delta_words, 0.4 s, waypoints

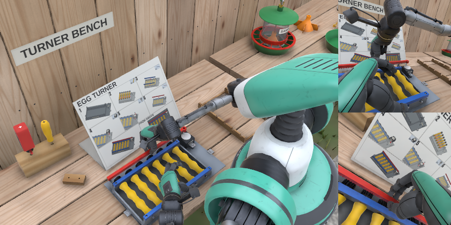R -65 1039 868, 0 100 0, -64 0 77, 7, tips 15 34 124, 24 56 125, 7 56 125, -10 43 56, -22 42 51. L 65 1009 722, 51 59 62, 57 31 -76, 74, tips 15 -2 125, 24 -91 125, 6 -92 125, -10 -40 66, -22 -40 59. Base. Camera 1123, 1 70 72, 100 -1 0

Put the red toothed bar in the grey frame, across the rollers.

R down 8 near 3 tipaway 1 tipleft 1 close 7t502516495i498492497m499492496r500500500l500500500 L right 0t500500500m500500500r500500500l500500500 B500500500
